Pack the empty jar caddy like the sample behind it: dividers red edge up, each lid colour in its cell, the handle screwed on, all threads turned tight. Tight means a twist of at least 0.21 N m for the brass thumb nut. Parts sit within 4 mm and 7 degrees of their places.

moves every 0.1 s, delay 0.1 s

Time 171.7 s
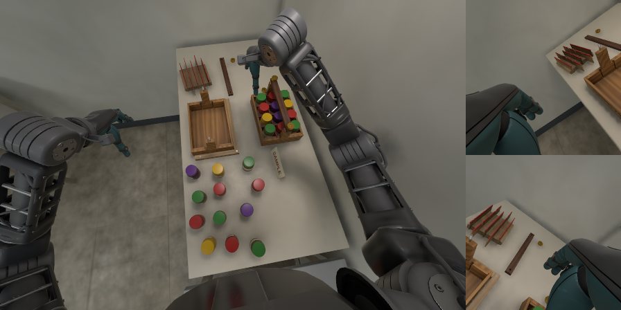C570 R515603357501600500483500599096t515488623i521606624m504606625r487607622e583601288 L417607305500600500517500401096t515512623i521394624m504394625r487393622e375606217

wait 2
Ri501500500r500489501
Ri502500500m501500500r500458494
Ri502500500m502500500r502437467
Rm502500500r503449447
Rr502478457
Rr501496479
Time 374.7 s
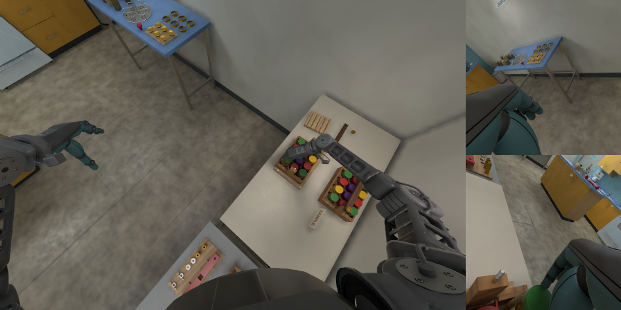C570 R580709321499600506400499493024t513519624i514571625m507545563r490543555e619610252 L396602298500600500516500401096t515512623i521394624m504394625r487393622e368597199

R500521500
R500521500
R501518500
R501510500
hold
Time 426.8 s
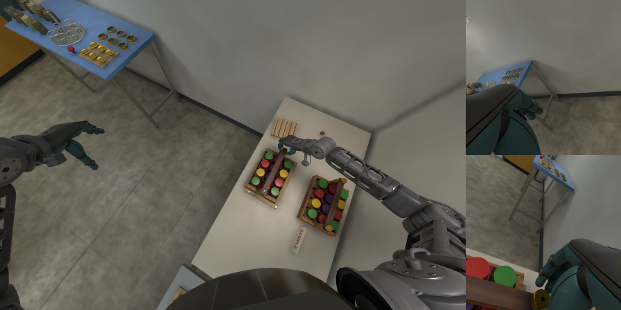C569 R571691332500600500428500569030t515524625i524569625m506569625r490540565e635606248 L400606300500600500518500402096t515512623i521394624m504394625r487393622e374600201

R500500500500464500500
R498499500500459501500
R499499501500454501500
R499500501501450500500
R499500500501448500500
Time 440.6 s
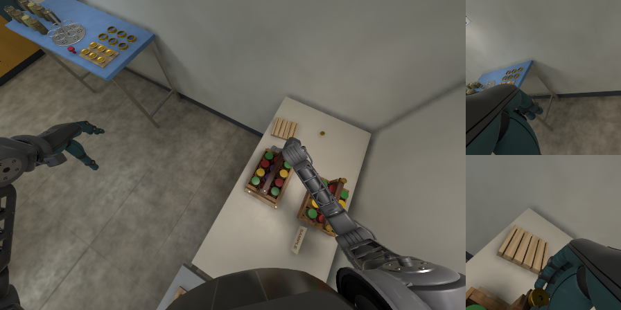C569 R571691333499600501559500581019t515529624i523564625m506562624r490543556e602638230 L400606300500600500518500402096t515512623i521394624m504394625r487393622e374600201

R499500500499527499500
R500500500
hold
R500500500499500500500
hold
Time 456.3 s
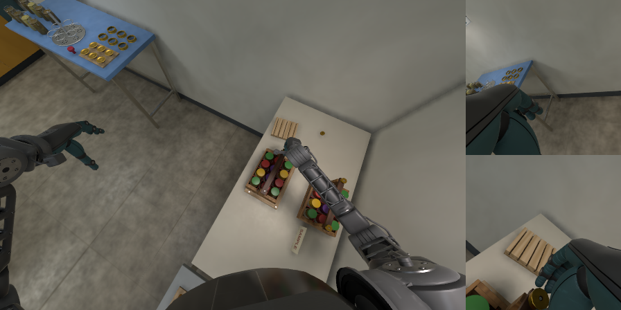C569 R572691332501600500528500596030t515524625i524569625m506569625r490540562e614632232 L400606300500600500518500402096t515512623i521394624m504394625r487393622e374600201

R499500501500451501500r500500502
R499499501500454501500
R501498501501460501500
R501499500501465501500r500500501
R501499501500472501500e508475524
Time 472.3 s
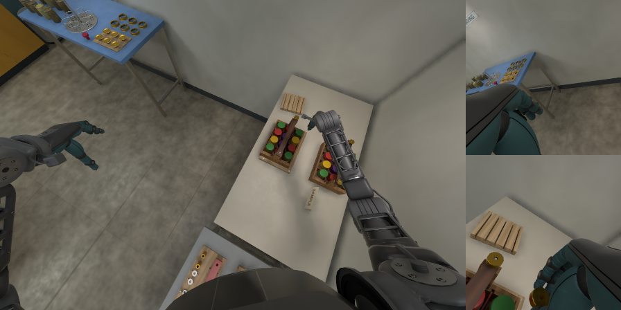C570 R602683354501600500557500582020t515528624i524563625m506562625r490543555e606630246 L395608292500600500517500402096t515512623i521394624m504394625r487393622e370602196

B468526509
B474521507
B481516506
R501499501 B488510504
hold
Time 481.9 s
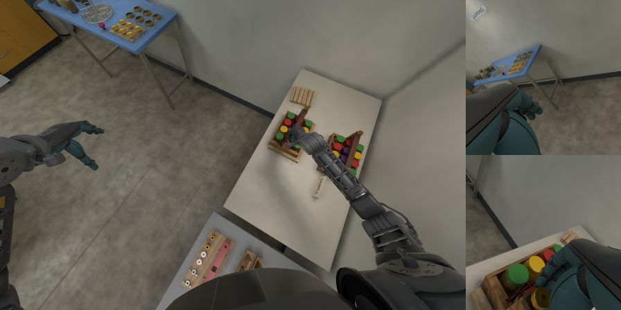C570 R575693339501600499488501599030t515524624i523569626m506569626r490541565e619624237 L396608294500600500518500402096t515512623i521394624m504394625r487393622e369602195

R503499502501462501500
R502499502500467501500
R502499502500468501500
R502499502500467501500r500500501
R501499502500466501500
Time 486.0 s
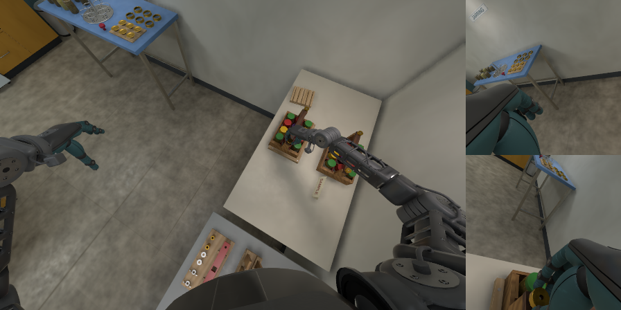C570 R577693339500600500449500586018t514529624i525563626m506562625r490543556e628609247 L396608294500600500518500402096t515512623i521394624m504394625r487393622e370602195

R498500499499535500500
R498500499499542500500t506520494i497487496r500501500
R499500499500549500500
R499500499500553499500
R499500500500556499500
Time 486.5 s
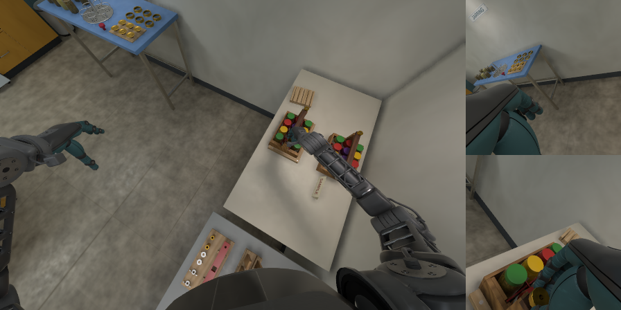C570 R576693339499600499520501598018t515529624i524563626m505561625r490543556e619624238 L396608294500600500518500402096t515512623i521394624m504394625r487393622e369602195

R498500500500557499500
R498500500499557500500e443524521
R499499500499557500500t502520494m500492497
R499499500499557499500
R498499501499557499500
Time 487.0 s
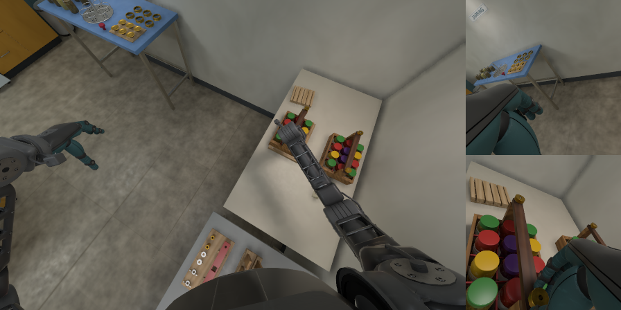C570 R576692340499600501594501533018t516528625i524562626m505560625r490543556e590639245 L396608294500600500518500402096t515512623i521394624m504394625r487393622e369602195

R498499500498550499500
R498499500498529499500
hold
hold
R499499500500500500500
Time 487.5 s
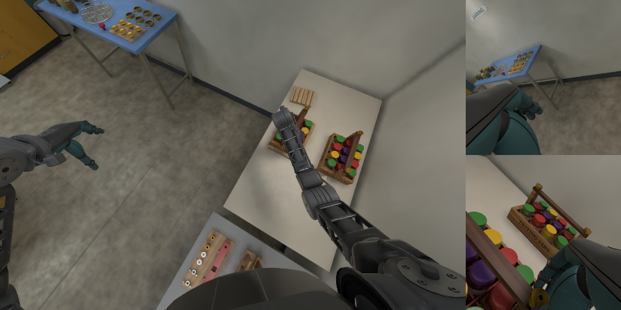C570 R576692340500600500597500477018t515528625i524562626m506561625r490543556e572637257 L396608294500600500518500402096t515512623i521394624m504394625r487393622e369602195

R499500500500499500500t502514496i499492497m500494498
R500500500500496500500t500503499i500498499m500499499
R500500500500491500500t500498500i500501500m500501500e510501495
R500500500500483500500t500496500i499503500m500504500
R501500501501472500500t500494500i500507500m500507500r500499501
R501501501501459500500t500496500m500508500r500498504
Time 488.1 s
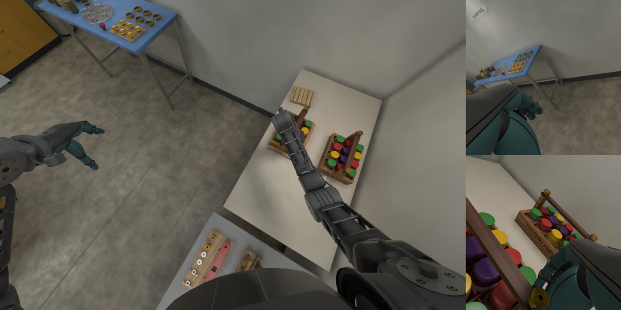C570 R576692340500600500600500496025t515525625i524566626m506564625r490543556e579639252 L396608294500600500518500402096t515512623i521394624m504394625r487393622e370602195

R501501500500449500500t499500500i500503500m501505500r500499505
R500500499500444500500t500502500m501501500r500499505e556492470
R500500500501444500500r500499505
R500500500501444501500r500499504
R500500500501443501500i500499500r500499503e556468488
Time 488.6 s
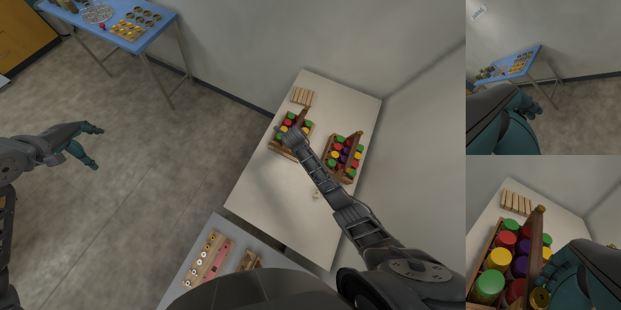C570 R576693340501600500569500572031t515524625i524570626m506569625r490541563e600636240 L396608294500600500518500402096t515512623i521394624m504394625r487393622e370602195

R500499500501443501500
R501499501500446501500
R500499501500455501500r500500501
R501499502501463501500
R501500501501467501500
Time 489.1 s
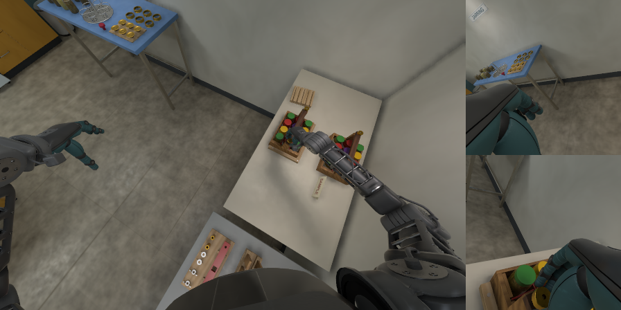C570 R576693339501600499479501598030t515524625i524569626m507569625r490540566e624617241 L396608294500600500518500402096t515512623i521394624m504394625r487393622e370602195

R502499501500469501500e510474521
R502499502500470501500
R502499502501471500500
R501500500500470500500
R500500500500465500500
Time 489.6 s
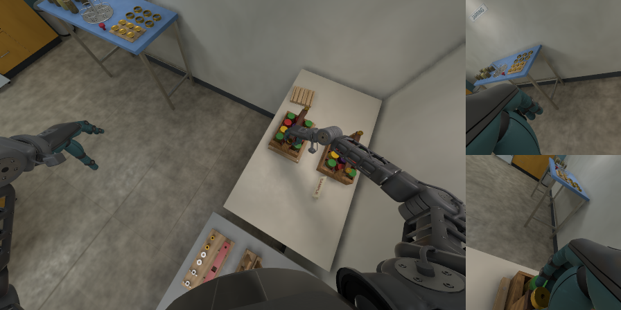C570 R577693339501600500429500571030t515524625i524569626m507569625r490540566e628607249 L396608294500600500518500402096t515512623i521394624m504394625r487393622e369602195

R499498502501460501500
R499499501501456501500
R499500500501451500500
R499500500501446499500
R499500500500443499500
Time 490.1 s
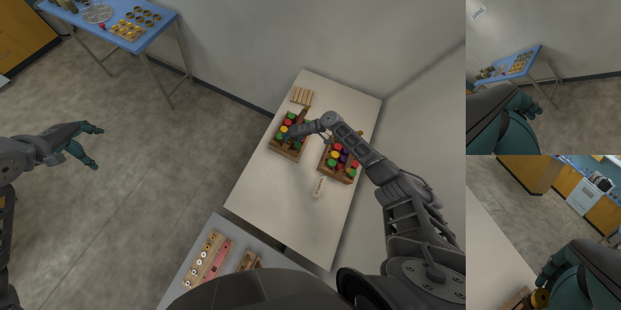C570 R577693339499600501400499493030t515524625i524569626m507569625r490540566e612612266 L396608294500600500518500402096t515512623i521394624m504394625r487393622e369602195

R500500500500443499500e451488548
R500500500501443499500
R501499501501444499500
R500500500500444498500
R501500500501452498500
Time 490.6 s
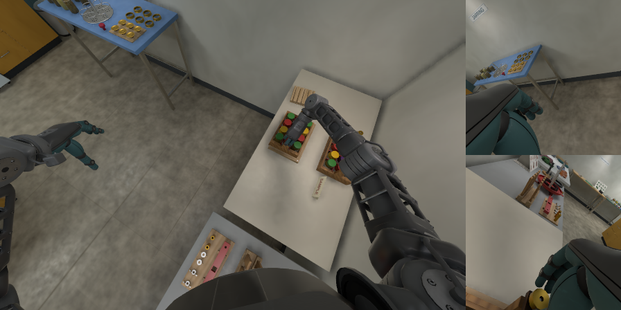C570 R577692339498600500455499411030t515524625i524569626m507569625r490540566e587607285 L396608294500600500518500402096t515512623i521394624m504394625r487393622e369602195

R502500500500473498500
R503501499500491498500
hold
hold
R501499501t500506500i500493500m500495500
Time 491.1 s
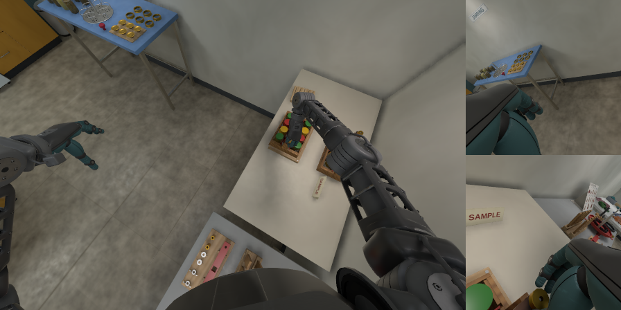C570 R577692339500600500488500401030t515524625i524569626m507569625r490540566e584606286 L396608294500600500518500402096t515512623i521394624m504394625r487393622e369602195

R501497502
R500498502t500506500i500493500m500495500
R500500501500501500500t500500499i500498499m500495500
R500500501500505500500t500505498i499495498m500498499
R500500501500510500500t501513497i499491498m499495498r500500498
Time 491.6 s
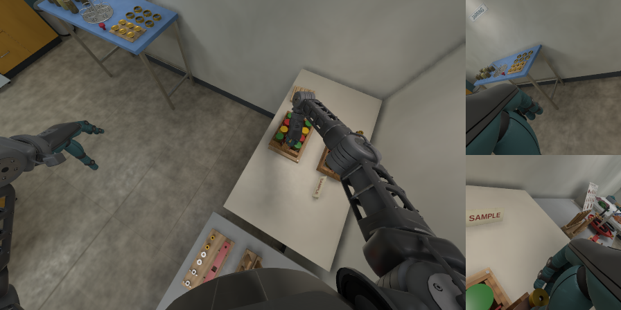C570 R577691340500600500486500401022t515527625i524564626m507564626r490540566e583606287 L396608294500600500518500402096t515512623i521394624m504394625r487393622e370602195

R500499501500520500500t502520494i498488496m499492496r500500497
R500499501500530500500t503521494i498487496m499491496
R500500500500540500500m500491496r500500497e530504486
R500500500500548501500t504520494r500500497
R500500500500551501500i497487496
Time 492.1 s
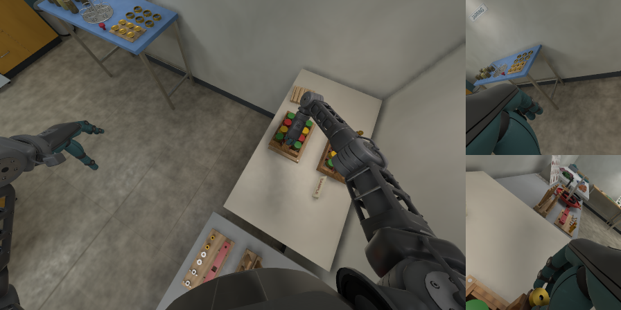C570 R577692340501600500446501416019t514529624i525563626m506563625r490540563e590607283 L396608294500600500518500402096t515512623i521394624m504394625r487393622e370602195

R500500501500552501500r500500497
R500500501499552501500e547505459
R500500501499553501500
R500500501500553500500t503521493r500501497
R500500500500551500500
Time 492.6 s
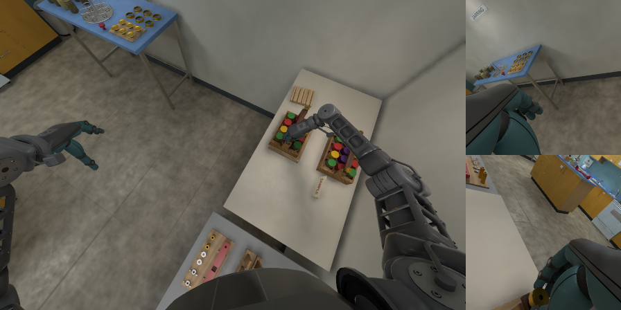C570 R577692340501600499400501496019t515529624i524563626m506562625r490540559e615611264 L396608294500600500518500402096t515512623i521394624m504394625r487393622e370602195

R500499501500544501500
R500500501500536501500m500493497r500501499
R500500501500532500500
R500500501500531500500
R499500500500531501500e504504486
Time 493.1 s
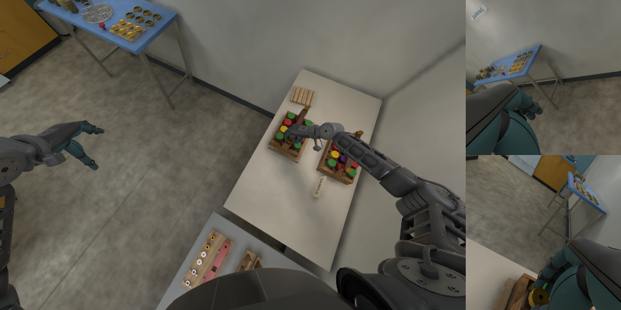C570 R577692340501600499425501566019t515529624i524563626m506562625r490542556e627606251 L396608294500600500518500402096t515512623i521394624m504394625r487393622e369602195

R499500501500531501500e496520479
R499500501500532500500e489530476
R500500501500536500500
R500500501500541500500
R501500501500546500500
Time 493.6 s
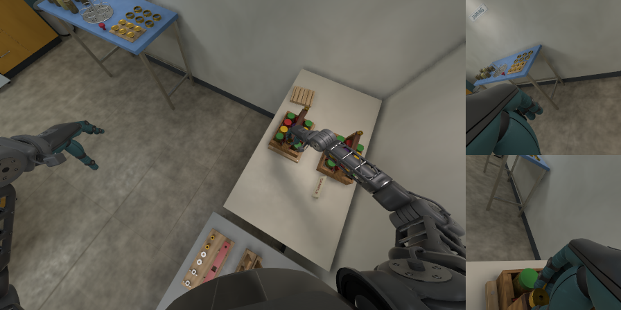C570 R576692340500600499474501596019t514529624i524563626m506562625r490542556e625615242 L396608294500600500518500402096t515512623i521394624m504394625r487393622e370602195

R501500501500550500500
R501500502500553499500
R501499502499554499500
R501499501499553500500
R501499501499553500500
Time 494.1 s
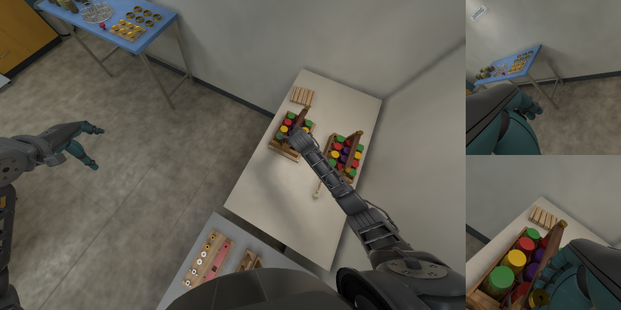C570 R576692340499600500566500575019t514528624i524562626m506562624r490542556e598637240 L396608294500600500518500402096t515512623i521394624m504394625r487393622e370602195

R501499501498553499500
R500499501498552499500e450501535
R500499501498538499500
R500499501499517499500
R500499500499504500500
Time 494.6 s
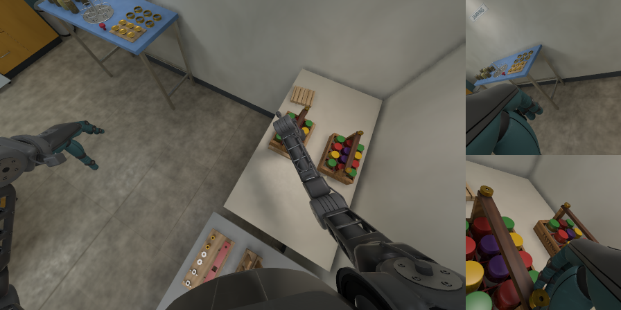C570 R576692340500600501600500503019t513528624i524562626m506562624r490542556e578639252 L396608294500600500518500402096t515512623i521394624m504394625r487393622e370602195

hold
Rt505520494i499489496m500494498r500501500
R500500500499498500500t502509498i499495499m500497499
R500501500499495500500t500499500i500501500m500501500r500499500
R500502500499487500500t500498500i499503500m500503500r500499500
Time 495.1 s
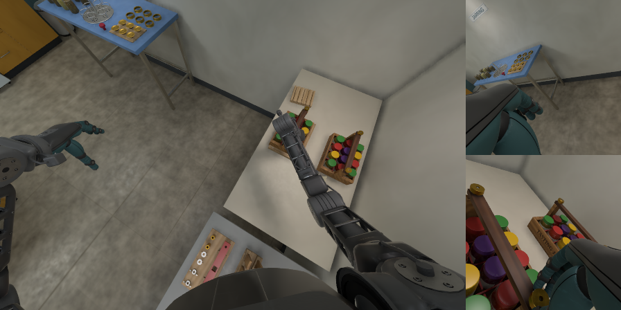C570 R576692340500600501600500503019t514528624i524562626m506562625r490543556e578639252 L396608294500600500518500402096t515512623i521394624m504394625r487393622e370602195

R500502499499477500500t500496500i500505500m500505500
R500502499500465500500i500507499m500506500r500499503
R500501499500454500500t501498500i500505500r500499505e547495474
R500500500500448500500t501500500i500502500m500502501r500499505
R500500500500446500500t501501500r500499506
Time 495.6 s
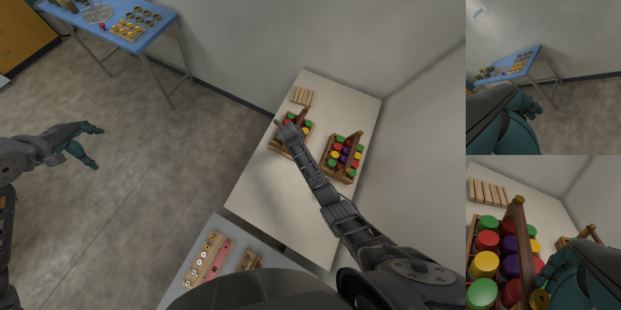C570 R576693340500600500586500551031t514523625i524569625m506569625r490541559e591639243 L396608294500600500518500402096t515512623i521394624m504394625r487393622e370602195

R499500500501445501500r500499505e555473485
R499500499500445501500r500500504
R500500500500447501500
R499500500500450501500
R500500500500455501500
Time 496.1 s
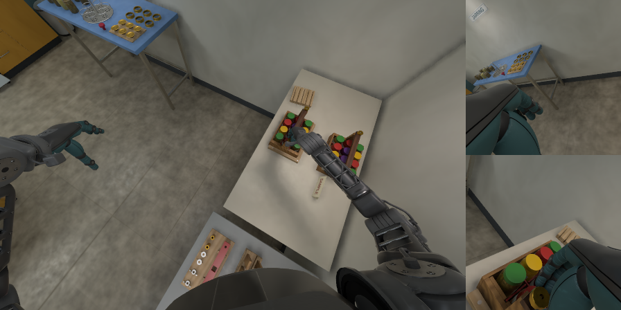C570 R576693339501600499504501600030t515524625i524569626m506569625r490540566e618624238 L396608294500600500518500402096t515512623i521394624m504394625r487393622e369602195

R501499501501462501500
R501499501501468501500
R501500501500470501500e506479520
R501500501500470500500
R502499502500470500500
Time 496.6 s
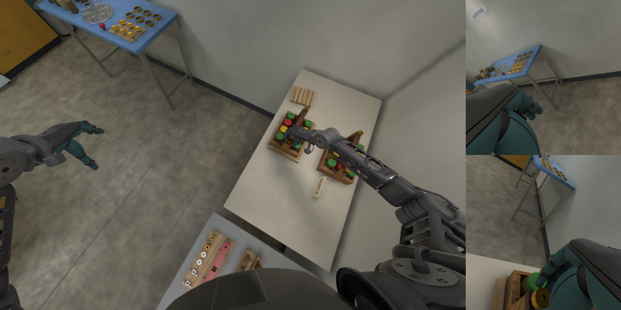C570 R577693339500600500436500577030t515524625i524569626m506569625r490540566e627608249 L396608294500600500518500402096t515512623i521394624m504394625r487393622e370602195

R499501499500469500500
R498500500500465501500
R499499501500457500500
R499499501501451500500
R499500500501447500500
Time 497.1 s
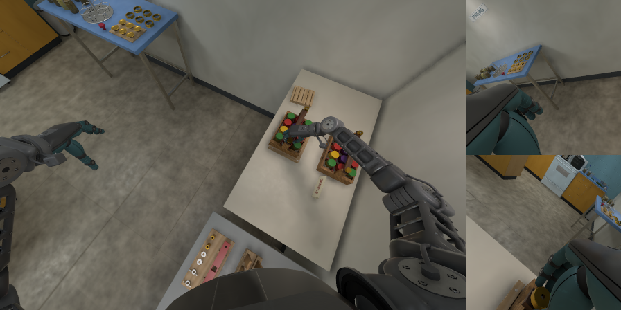C570 R577693340500600500402500520030t515524625i524569626m506569625r490540566e617613260 L396608294500600500518500402096t515512623i521394624m504394625r487393622e370602195

R500500499500446500500
R500500500500445499500
R500500500501445499500e452486544
R500500500501445499500
R502499501501452498500
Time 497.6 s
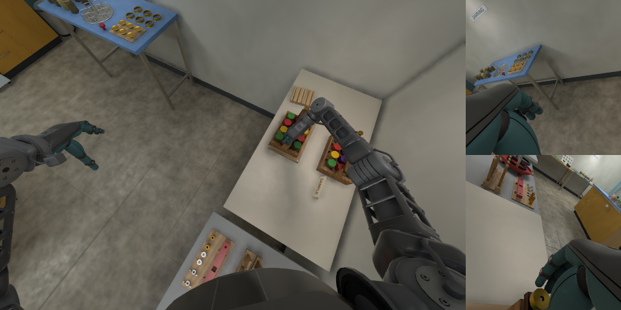C570 R577693339499600500423499436030t515524625i524569626m506569625r490540566e598610278 L396608294500600500518500402096t515512623i521394624m504394625r487393622e370602195

R501500500500472498500
hold
hold
hold
R499499500t500506500i500494500m500495500
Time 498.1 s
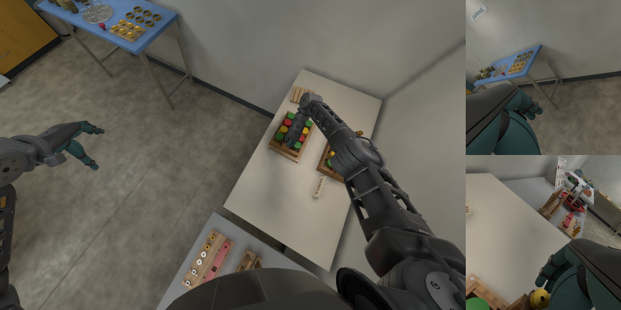C570 R577693339500600500458500409030t515524625i524569626m506569625r490540566e587607285 L396608294500600500518500402096t515512623i521394624m504394625r487393622e370602195

hold
Rt500506500i500494500m500494500
Rt500500499i500493500m500494500
R500500499500504500500t501506499i500497499m500498499
R500500500500511500500t502514496i499494497m500495497r500500498
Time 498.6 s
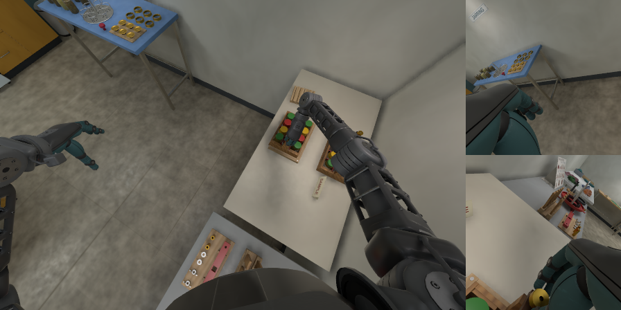C570 R577692339500600500457500410022t515526625i524563626m507563626r490540566e588607284 L396608294500600500518500402096t515512623i521394624m504394625r487393622e370602195

R500500501500521500500t502523493i498492496m499493496r500500497
R500500500499530500500t503523493i498491497m499491496
R500500499500540500500i498490497r500500497e539508476
R499500500500547500500r500500497
R500500499500551501500
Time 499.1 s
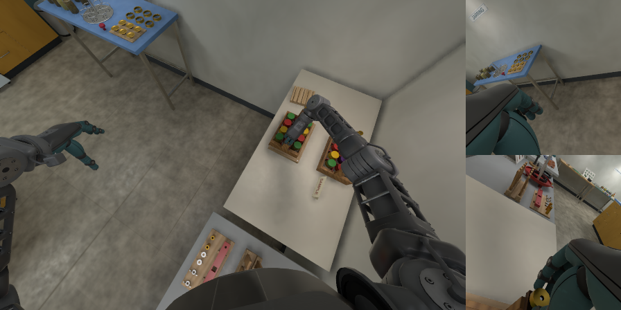C570 R577693339501600500423501436019t514529624i524563625m506563625r490540563e598610278 L396608294500600500518500402096t515512623i521394624m504394625r487393622e370602195

R500500500500552501500r500500497
R500500500500552501500e541498459
R500500500500551501500
R500500500500546501500t504520494r500501498
R500500500500540501500
